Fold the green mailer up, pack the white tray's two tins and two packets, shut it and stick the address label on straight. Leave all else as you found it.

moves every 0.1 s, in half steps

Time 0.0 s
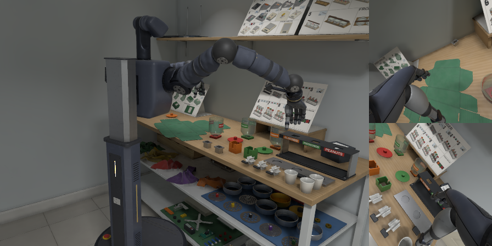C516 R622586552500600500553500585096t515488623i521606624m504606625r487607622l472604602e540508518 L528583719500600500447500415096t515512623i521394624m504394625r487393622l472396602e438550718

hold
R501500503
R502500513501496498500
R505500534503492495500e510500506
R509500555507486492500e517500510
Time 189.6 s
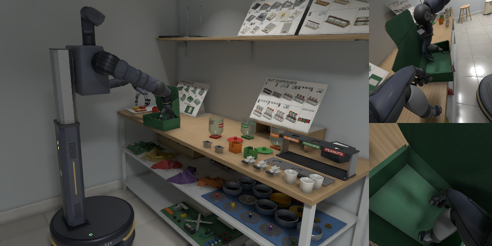C516 R467639745468588464558548566072t515502624i520588626m504591625r488592622l472594608e465566668 L420614785492595471406502534064t515492625i521414626m504413625r487413622l472411609e331581780

L494500534478472505500
Ri504524495m499510501 L496500535478472505500
Ri504525495m499510501 L501502533478472505500
Ri504525494 L505504534478472505500
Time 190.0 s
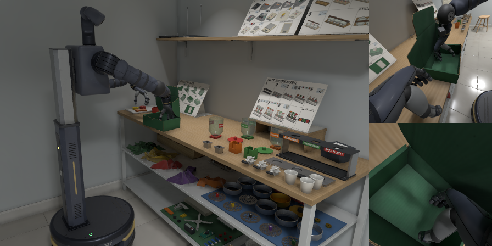C516 R467639744468588464558548566073t515502624i521589626m504592625r488592622l472594608e465566668 L419613791497589454401502512064t515492625i521414626m504413625r487413622l472411609e330581780

Ri504525494 L513504533479472504500
L520506533480472502500
Ri504525494 L529506534479472499500
L537508532479472497500
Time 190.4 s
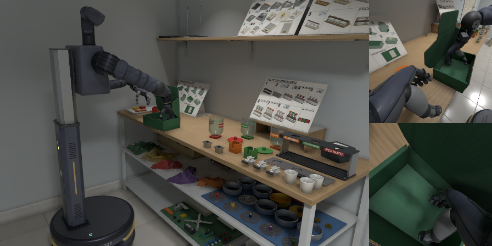C516 R467638744468588465558548566074t515502624i521590626m504592625r488592622l472594608e465566667 L422612796507580441400502490064t515492625i521414626m504413625r487413622l472411609e332582779

L542508532480470495500
Ri503525493 L544508531481470496500
L544508531481470496500l500499500
Ri503525493 L544510531480470495500
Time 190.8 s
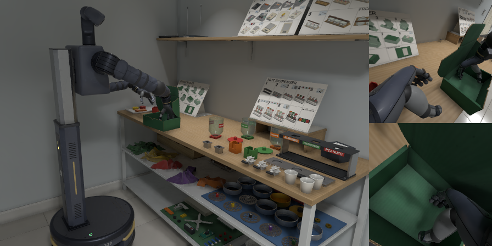C516 R467638745468588465558547566075t515502624i521591625m504592626r488592622l472594608e465566667 L430613801522571434404502470064t515492625i521414626m504414625r487413622l472411609e337585777

L547510531480472495500
L549510532481472493500
Rm500509500 L555510533484470492500
Ri502524494 L562510533485468493500
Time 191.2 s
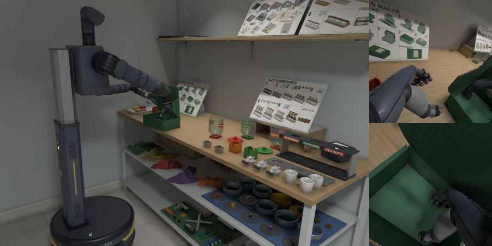C516 R467638745468588465558547566075t515502624i522592625m504592626r488592622l472594608e465566667 L442613808543558431415501447064t515493625i521414626m504414625r487413622l472411609e344587775

L575510519485472493500
L584512499486480492500
Ri502523494 L572510480491490492500
L548508471495498497500
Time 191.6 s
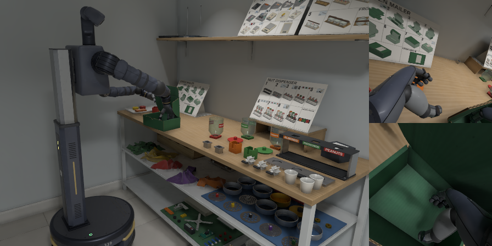C516 R467638745468588465558547566076t515502624i521592625m504593626r488592622l472594608e465566667 L458614808557548433424500435064t515493625i521414626m504414625r487413622l472411609e355588771

Rm501508500 L527506479
hold
hold
hold
Ri501522494m501507500
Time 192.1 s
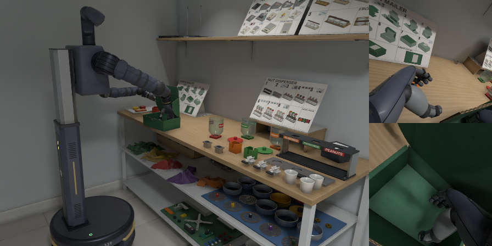C516 R467638745468588465558547566076t515502624i522592625m504593626r488592622l472594608e465566667 L461614805557547433424500435064t515493625i521414626m504414625r487413622l472411609e356589770

L506508506
L508510507
L509510508
Rm501507500
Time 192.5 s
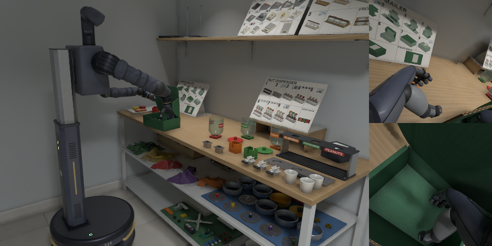C516 R467638745468588465558547566075t515502624i522592625m504592625r488592622l472594608e465566667 L462615805557548433424500436064t515493625i521414626m504414625r487413622l472411609e357589770

Ri500522495
hold
Ri500521495
Rm501506500 L502506501
L494508483500504500500
Rm500505500 L485508467500510500500
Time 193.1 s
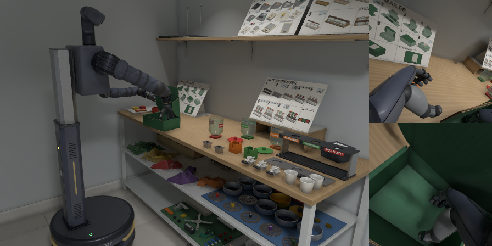C516 R467638745468588465558547566075t515502624i521592625m504593625r488592622l472594608e465566667 L461615803556548432423500436064t515493625i521414626m504414625r487413622l472411609e356590769

L477506465500512500500
Ri501522495 L473504467497512501500
L478502463497512501500
L485500458500514500500
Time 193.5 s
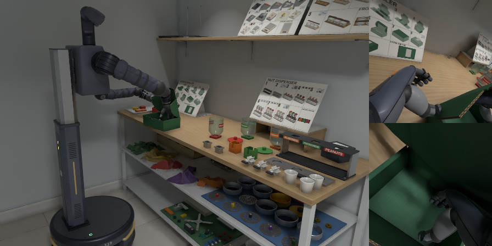C516 R467638745468588465558547566075t515502624i521591626m504593625r488592622l472594608e465566667 L454615794550547427418500443060t514488625i521414626m504414625r487413622l472411609e349593767

Rm500504500 L497500454499516502500t502505500
L505498456499514502500t502508500
L508500472t503508499
Rm500503500 L508504491497504501500t503507499
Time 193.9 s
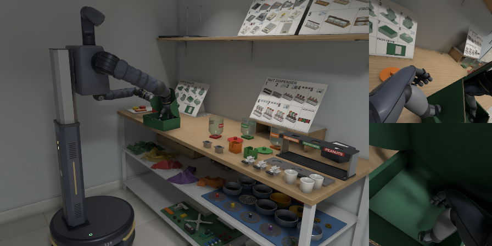C516 R467638745468588465558547566075t515502624i520591626m504593625r488592622l472594608e465566667 L453614786543548423413500451063t513491624i521414626m504414625r487413622l472411609e347594766

Ri502522494 L506506501t503506499
Lt503504500
Ri502523494 L507504500
Rm500502500 L510502487500498500500
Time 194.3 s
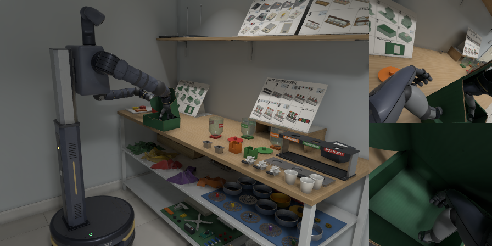C516 R467638745468588465558547566075t515502624i521591626m504593625r488592622l472594608e465566667 L453614785542547423412500452067t515496624i521414626m504414625r487413622l472411609e347594766

L515502474t503500501
Ri503523494 L520502470
L526502472t503499501
Rm500501500 L532504477t502498500
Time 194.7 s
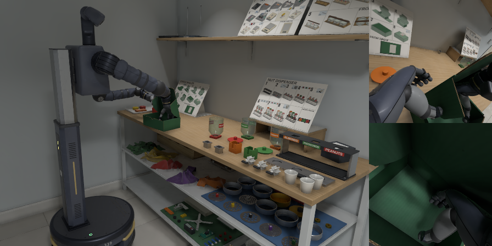C516 R467638745468588465558547566075t515502624i521591625m504593625r488592622l472594608e465566667 L457613779543547423413500451067t515495625i521414626m504414625r487413622l472411609e347596764

L535504484t501496500i500503500m500505500r500505500l500503500
L528504491t500501500l500503500
L520504498m500505500r500505500l500501499
Rm500501501 Lt500502500i500503500m500505500r500505500l499498499
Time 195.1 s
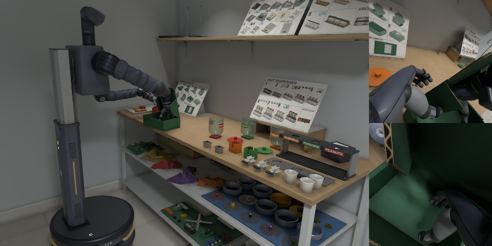C516 R467638745469588465558547566075t515502624i521591625m504593625r488592622l472594608e465566667 L461613776543547423413500452064t515496624i521416626m504418626r487418622l473417611e351596763

Rm500500501 L507506504i500503500m500505500r500505500l499497498
Li500503500m500505500r500505500l499497498
Li500504500m500505500r500505500l499492498
Rm499500500 Lt500499500i500505500m500505500r500505500
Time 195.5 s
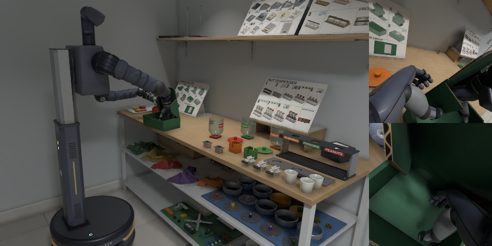C516 R467638745469588465558547566075t515502624i521591625m505592625r488592622l472594608e465566667 L462613776543547423413500451061t515498624i521420626m504424626r487424622l473416611e351596763

Li500506500m500505500r500505500
Ri502524493 Li500506500m500506500r500506500
Li500507499m500506499r500506500
Li500507499m500506499r500506500
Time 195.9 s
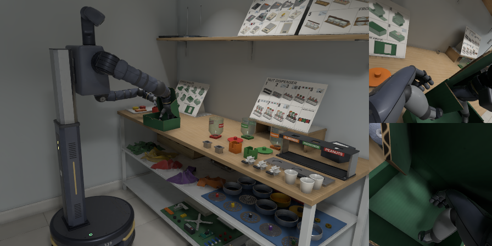C516 R467639745468588465558547566075t515502624i521591625m504592625r488592622l472594608e465566667 L462613776543547423413500451053t515498624i521428626m504432625r487431622l472410609e351596763

Li500506500m500505500r500506500
Ri502523495 Li500504500m500504500r500506500
Rm500501501 Li500504500m500504500r500506500
Li500505500m500505500r500506500
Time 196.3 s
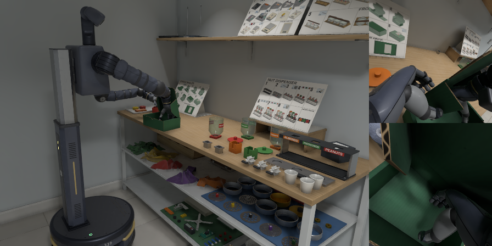C516 R467639745468588465558547566075t515502624i521592624m504592625r488592622l472594608e465566667 L462613776543547423413500451047t515498624i521434625m504437625r487438622l472410609e351596763

Ri502524495 Li500505500r500506500
Ri502523495 Li500505500m500504500r500506500
Li500505500m500505500r500506500
Li500505500r500501499
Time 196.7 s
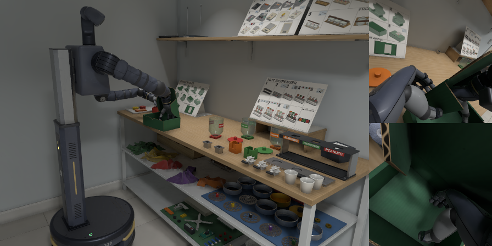C516 R467638745468588465558547566075t515502624i521591625m504592626r488592622l472594608e465566667 L462613776543547423413500451042t514498624i521440625m504443625r487444623l472410609e351596763

Rm500502500 Li500505500m500505500
Li500506500m499500500
Li500506500
Ri501523494 Lt501490501i500503499m500503499
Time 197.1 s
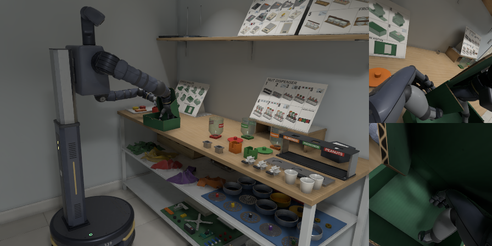C516 R467638745468588465558547566075t515502624i521592625m504592626r488592622l472594608e465566667 L462613776543547423413500451039t514499624i521446626m503444626r487444621l472410609e351596763

Ri501523495 Lt502474499i499509495m501508497r500502499l501501500
Lt503461495i499516491m501511495r501504499
Lt503463493i499519490m501512494l501502501
Lt502469491i498520491m501516493r500503499l500502501
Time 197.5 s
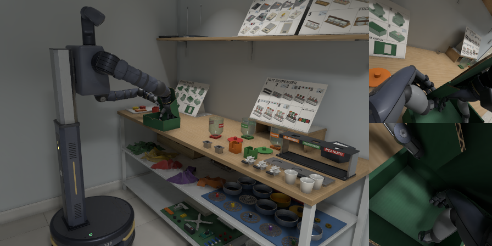C516 R467638745468588465558547566074t515502624i521591627m504592626r488592622l472594608e465565667 L462613776543547423413500451005t517470623i521451623m504449624r488447621l472411609e351596763

Ri502525492 Li497522490m502518493r500502499
Rm500502499 Lt500479492l500501500
Lt500477491l501499500
Ri502523494 Lm502516491
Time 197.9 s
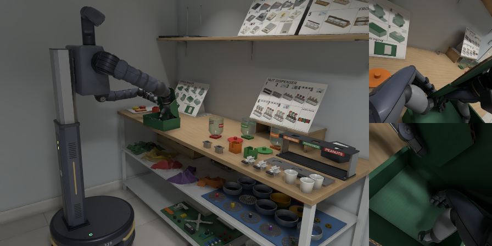C516 R467638745468588465558547567075t515502624i521592625m504591625r488592622l472594608e465566667 L462613776544547423413501451004t516472623i521455624m503452626r488449620l472414610e351596763

hold
Lt500482494i498514493m502512493
Lt500493498i499505498m500504498l500501500
Lt500501500i500499500m500499500r500499500l500501500
Rm500504499 Lt500502500i500498500m500498500r500497500l500499500
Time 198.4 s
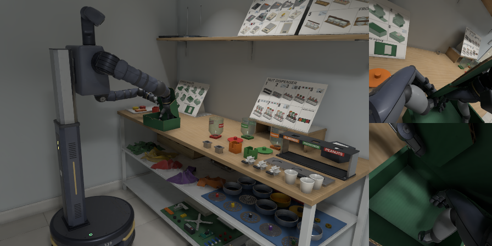C516 R467638745468588465558547567075t515502624i521592625m504591625r488592622l472594608e465566667 L462613776544547423413501451007t516474623i521453624m503451626r488449620l472413610e351596763

Lt500503500i500498500m500497500r500496500l500498499
Lt500503499i500495500m500496499r500495500l500496499
Ri503522495 Lt500509500i501482500m499480499r500490501l500490496
Lt500518500i501469499m500470498r499479502
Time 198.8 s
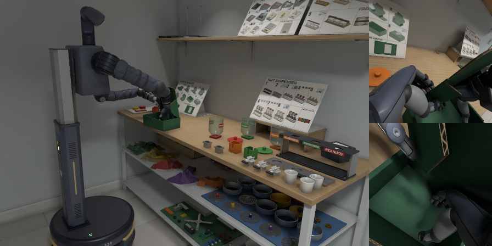C516 R467638745468588465558547566075t515502624i521592625m504591625r488592622l472594608e465566667 L462613776543547423413500451029t515483624i521441625m503437625r488440620l472405607e351596763

Ri503521495m500504500 Lt500527500i500467499m501472499r499475502l500488494
Rm500504500 Lt500525498i499478500m501482500r500481501l500493496
Lt501518498i499491501r500487500
Rm500504499 Lt501509498i500499501
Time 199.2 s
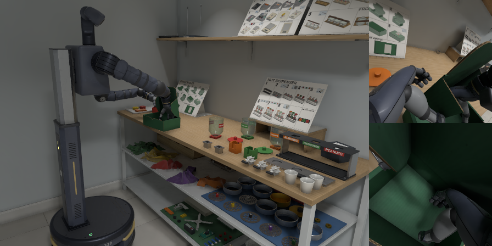C516 R467638745468588465558547566075t515502624i521592625m504592625r488592622l472594608e465566667 L462613776543547423413500451083t515511622i521413625m504414625r488415622l473399604e351596763

Lt502502500
Lt500497500
Ri502521495 Lt500494501
Lt500492502l499498499
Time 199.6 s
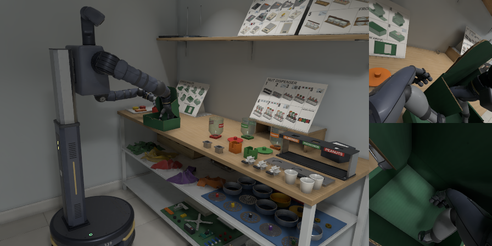C516 R467638745468588465558547566075t515502624i521592625m504593625r488592622l472594608e465566667 L462613776543547423413500451081t516509622i521414625m504413625r488413622l473399604e351596763

Lt500492502l499500500
Rm499503500 Lt500492501l500502501
Ri502521495m499502500 Lt499493501l500503502
Lt499494501l500503501
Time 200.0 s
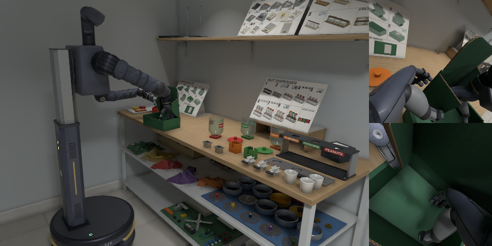C516 R467638745468588465558547566076t515502624i521592625m504593625r488592622l472594608e465566667 L462613776543547423413500451073t515502624i521414625m504413625r488413622l472402606e351596763

Ll500503502
Ll500504502
Rm500501500 Ll500504502
Ll500506502
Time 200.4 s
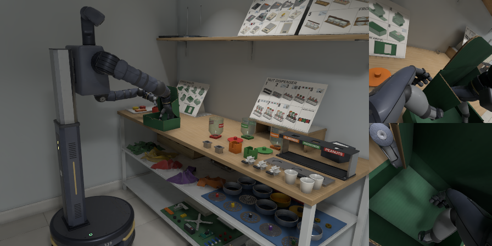C516 R467638745468588465558547566075t515502624i521592625m504593625r488592622l472594608e465566667 L462613776543547423413500451071t515500625i521414625m504413625r488413622l472407608e351596763

Ri502521495
hold
Lt500499500
Rm500501500
hold
Rm499500500 Lt499500500
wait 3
Lt500500499
Rm501500500
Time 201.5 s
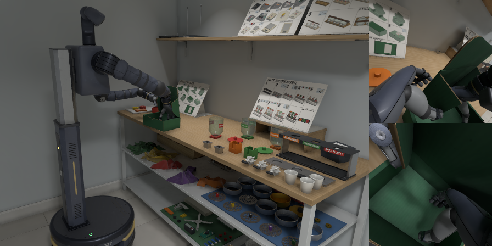C516 R467638745468588465558547566075t515502624i521592625m503592625r488592622l472594608e465566667 L462613776543547423413500451072t514500624i521414625m504413625r488413622l472411609e351596763

hold
Lt501500500
Lt501500501
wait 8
Ri502522494
Rm500501499 Lt501499500
hold
hold
Rm499501500
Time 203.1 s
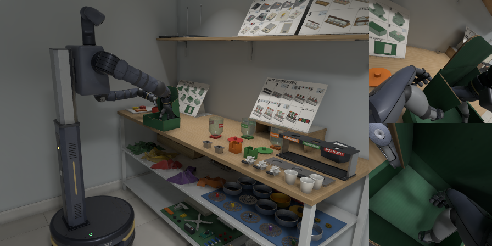C516 R467639745468588465558547566075t515502624i521592625m504591625r488592622l472594608e465566667 L462613776543547423413500451072t515501624i521414625m504413625r488413622l472411609e351596763

Lt500499500
Rm499502500 L501504505
L478504517
L454504531
Ri502521496m500502500 L449504546
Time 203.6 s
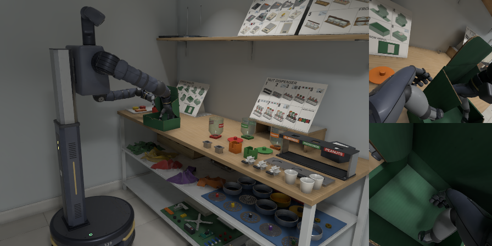C516 R467639745468588465558547566075t515502624i521592625m504592625r488592622l472594608e465566667 L456613779543547423413500451072t515500624i521414625m504413625r488413622l472411609e347596764

L457504551t500498500
L478504536t500496500
Ri502520496m500501500 Lt500494500
Lt500494500
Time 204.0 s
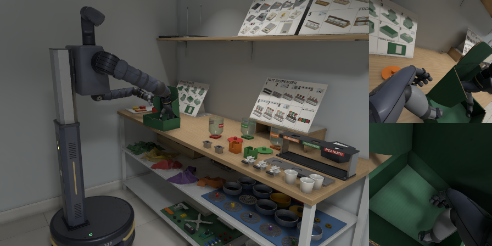C516 R467638745468588465558547566075t515502624i521591625m504592625r488592622l472594608e465566667 L450613785543547423413500451068t515497624i521414625m504413625r488413622l472411609e343595766

hold
hold
Ri501521495m500502500
R501528491497502501500 L500484512504496505500
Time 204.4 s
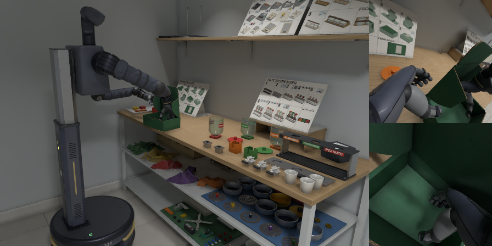C516 R467638745468588466558547567074t515502624i521591626m504592625r488592622l472594608e465566667 L450612785543548423413500451064t515493624i521414625m504413625r488413622l472411609e343595766

R500530488507502497500 L489448526515490514500
R498532487515502495500 L481422535524484519500
R498532487517502494500e516516458 L480414537525482520500
R498532487517502494500 L481414535525484520500
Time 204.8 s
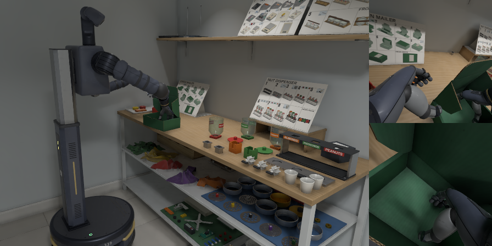C516 R467640744474595481562531572075t515502624i521594625m504591625r488592622l472594608e469568658 L445595793544566439420498440064t515493624i521414625m504413625r488413622l472411609e336588774

R500532488517502494500i502521495 L483416536525484520500
R500532488517504494500m501503501 L490416529524484519500
R498530487516504496500i501510497 L502412513520484517500
R495528485518502497500i499490503 L520420482516490512500
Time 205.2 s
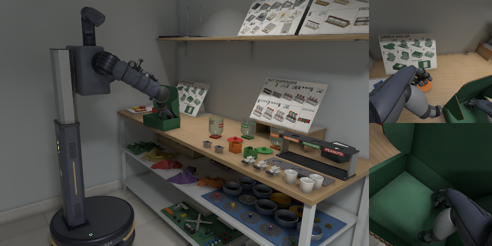C516 R467642744482598498565513575083t515502624i522612621m504588624r488591621l472594608e471571649 L443576798541580457428499431064t515493624i521414625m504413625r488413622l472411609e336577784

R495528485519502495500i499484504 L542438450508496507500
R496526488513502498500i499485503m500507502r499502500 L557452432
R498524492503500502500i499490501m500507502 L561456429500500500500
Rm499507502 L554478437t500495500i500505500m500505500r500505500l500506500
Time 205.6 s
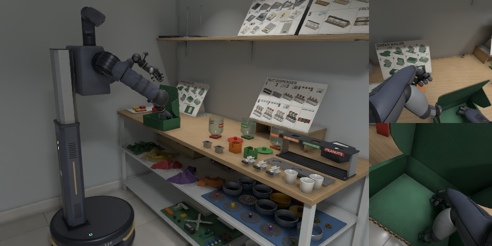C516 R466643743486599509565502576075t515502624i521594625m505590624r488592621l472594608e470575642 L454565783540582459429500430064t515493624i521414625m504413625r488414622l472411609e350574785

L546516451
Rm499508502 L542542462t500495500i500505500m500505500r500505500l500505500
Rm499508503 L539550465t500496500i500505500m500505500r500505500l500504500
Rm499509503 L537544469t500496500i500505500m500505500
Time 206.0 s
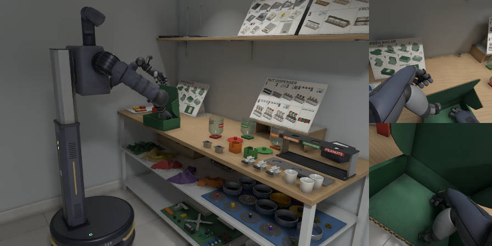C516 R466643743486599509565502576074t515502624i521593625m504590624r487593621l472594608e470575642 L463573773540582459428499430051t515487624i521421625m504420625r488420622l472419609e358577780

L531534476t500496500r500503500
Rm499510503 L520522486t500492499i500504499l500501500
L509512496t500498500i500501500
Rm499511502r500499500 Li500499500
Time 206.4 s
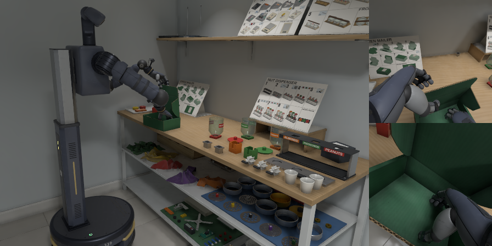C516 R466643743486599509565502576074t515502624i521593625m504590625r487593621l472594608e470575642 L466576770540582459428500430043t515482624i521424625m504423625r488422622l472420609e360580778

hold
Rm499512502 Lt500496500i500504500m500505500r500505500l500506500
hold
Rm499513501 Lm500505500r500505500l500505500
Lt500496500i500504500m500505500r500505500l500505500
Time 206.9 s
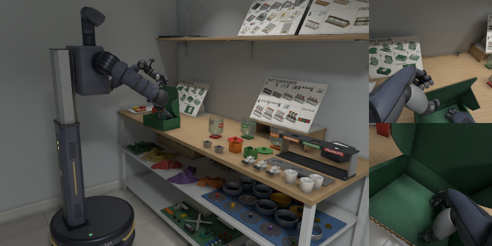C516 R466643743486599509565502576074t515502624i521593625m504590625r487592621l472594608e470575642 L466576770540582459428500430036t516478624i521428625m504428625r488427622l472426609e360580778

Rm499513501 Li500504500m500505500r500505500l500505500
Rm499514501 Lt499497500i500504500m500505500r500505500l500505500
Lt499496500i500504500m500505500r500505500l500505500
Li500504500m500505500r500505500l500505500
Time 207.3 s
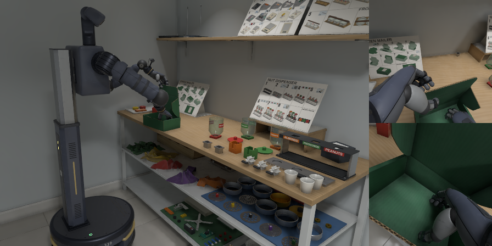C516 R466643743486599509565502576075t515502624i521593625m504591625r487592621l472594608e470575642 L466576770540582459428500430027t515475624i521432625m504434625r488433622l472432609e360580778

Rm499514501 Lt500496500i500504500m500505500r500505500l500505500
Lt500496500i500504500m500505500r500505500l501505500
Rm499515501 Lt500496500i500504500m500505500r500505500l501505500
Lt500496500i500504500m500505500r500505500l500505500
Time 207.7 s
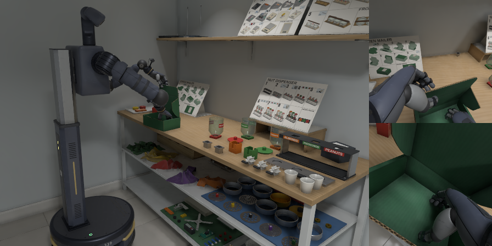C516 R466643743486599509565502576075t515502624i521593625m504591625r487592621l472594608e470575642 L466576770540582459428500430016t515470624i521437625m504440625r488440622l473439609e360580778

Lt500496500i500504500m500505500r500505500l500505500
Lt500495500i500504500m500505500r500505500l500505500
Rm499516501 Lt500495500i500504500m500506500r500505500l500505500
Lt500495500i500505500r500505500l500504500
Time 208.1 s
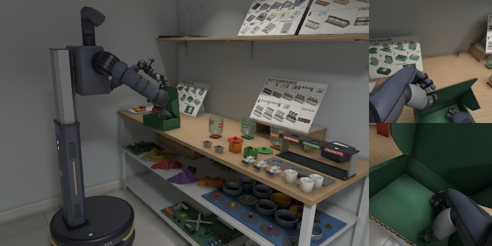C516 R466643743486599509565502576075t515502624i521593625m504591625r487592621l472594608e470575642 L466576770540582459428500430005t515465624i521442625m504447626r488446622l472445609e360580778

Lt500495500i500505500
Lt500500499i500505500m500501499r500501500
Lt501492498i500503499m500503499r500502499l500504500
Rm499517500 Lt502478492i499508496m501507497r500504498
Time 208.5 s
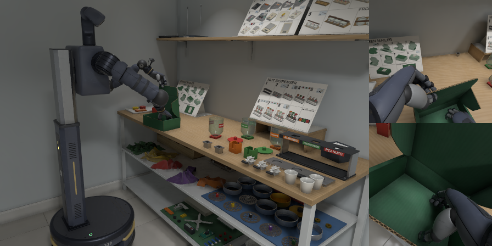C516 R466643743486599509565502576075t515502624i521593625m504591625r487592621l472594608e470575642 L466576770540582459428500430001t515464624i521448625m504448626r487448622l472448609e360580778

Lt504466484i499514493m501510495r501505498
Lt505463480i499515492m501512493r501506497l502503499
Rm499517501 L502504504505500496500i498515492l502504499
L500506500515498486500t505464481
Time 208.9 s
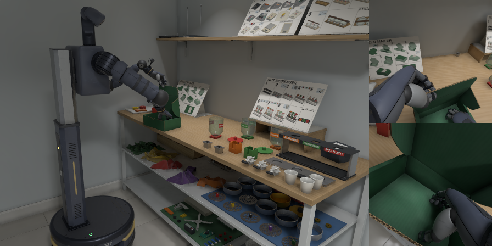C516 R466643743486599509565502576076t515502624i521593625m504594625r487592621l472594608e470575642 L466576770541582460428502431000t514461624i520449624m501449625r487449622l472450610e359580778

L497506498523498477500i500516492m504512494
Rm498514501 L498506496523500474500
Rm498513501 L499508497524500475500
Rm499512501 L501508498524498475500e461524484
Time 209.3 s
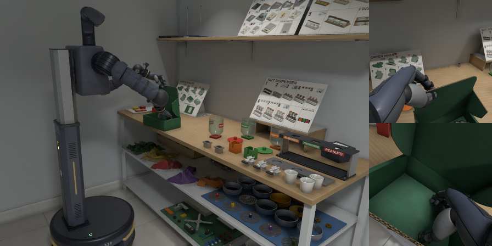C516 R466643743486599509565502576077t515502624i521593625m504594625r487592621l472594608e470575642 L465577770556579475431528434000t516460624i520448624m508449626r487450621l473451609e351586775

Rm499512501 L504510500524498475500
Rm499511501 L510516506524500475500i499519491m497512493r501502499
L513520510524500475500
Rm499510501 L514528511524498475500t502468482i499521489m497513492
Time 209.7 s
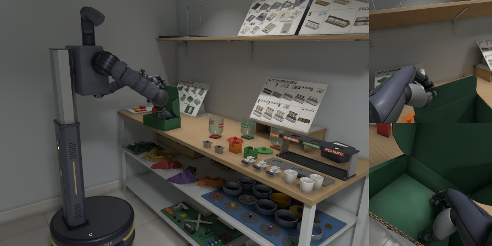C516 R466643743486599509565502576077t515502624i521593625m504594625r487592621l472594608e470575642 L465577770571569489439554441000t518458623i521445626m507449626r488451620l473452609e344591771

L516536512524498475500t501469483i499524488m498514492
Rm499509501 L515544509523500477500
L520556514522500478500t502470483i499522490m499512494
Rm500507501 L528574524522498478500
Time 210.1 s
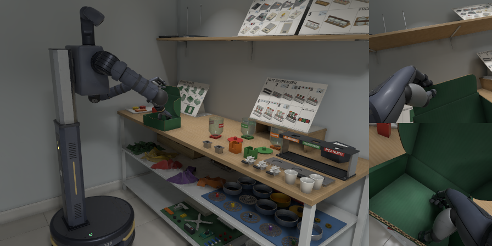C516 R466643742486599509565502576077t515502624i521593625m504596625r487592621l472594608e470575642 L467579772585553501453576454000t519454622i520442626m503448626r488450621l473451609e340599761

Rm500506502 L528584519516496484500t500486494i500513496m501507497r500502499l500501499
Rm500505502 L516582500509498493500t499502501i499501500m501502499r500503499l501502499
Rm499505502 L505564487503496499500t500501499i499498500m501502498r501504498l501503499
L503550479499492502500t501499498i500494500m501501498r501502498l501503499
